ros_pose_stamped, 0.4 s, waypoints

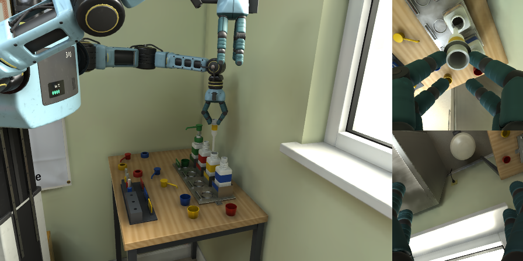R 578 -113 601, 0 0 -100, 0 100 0, 112, tips 19 -66 131, 19 66 131, -19 66 131, -19 -66 131. L 554 386 310, 3 -4 -100, 99 -10 3, 21, tips 19 19 131, 19 -19 131, -19 -18 131, -19 18 131. Base. Camera 553 -787 642, -6 95 -31, 100 7 4
right_pose: {position: {x: 0.5779, y: -0.1134, z: 0.6012}, orientation: {x: 0.000, y: -1.000, z: 0.001, w: 0.001}}
right_gripper: {position: 0.1117}
right_thumb: {thumb_x: 0.0186, thumb_y: -0.0658, thumb_z: 0.1312}
right_index: {index_x: 0.0186, index_y: 0.0657, index_z: 0.1312}
right_middle: {middle_x: -0.0186, middle_y: 0.0657, middle_z: 0.1312}
right_ring: {ring_x: -0.0186, ring_y: -0.0657, ring_z: 0.1312}
left_pose: {position: {x: 0.5540, y: 0.3863, z: 0.3103}, orientation: {x: 0.742, y: 0.670, z: -0.005, w: 0.024}}
left_gripper: {position: 0.0211}
left_thumb: {thumb_x: 0.0186, thumb_y: 0.0186, thumb_z: 0.1313}
left_index: {index_x: 0.0186, index_y: -0.0187, index_z: 0.1313}
left_middle: {middle_x: -0.0186, middle_y: -0.0183, middle_z: 0.1311}
left_ring: {ring_x: -0.0186, ring_y: 0.0180, ring_z: 0.1308}
base: {forward: 0.0000, left: 0.0000, turn_left: 0.000}

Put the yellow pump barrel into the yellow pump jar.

right_pose: {position: {x: 0.5773, y: -0.1136, z: 0.6015}, orientation: {x: 0.000, y: -1.000, z: 0.001, w: 0.001}}
left_pose: {position: {x: 0.5609, y: 0.3945, z: 0.3082}, orientation: {x: 0.743, y: 0.669, z: 0.003, w: 0.023}}
left_gripper: {position: 0.0060}
left_thumb: {thumb_x: 0.0186, thumb_y: 0.0156, thumb_z: 0.1303}
left_index: {index_x: 0.0186, index_y: -0.0143, index_z: 0.1298}
left_middle: {middle_x: -0.0186, middle_y: -0.0186, middle_z: 0.1312}
left_ring: {ring_x: -0.0186, ring_y: 0.0185, ring_z: 0.1312}
base: {forward: -0.0001, left: -0.0001, turn_left: 0.000}
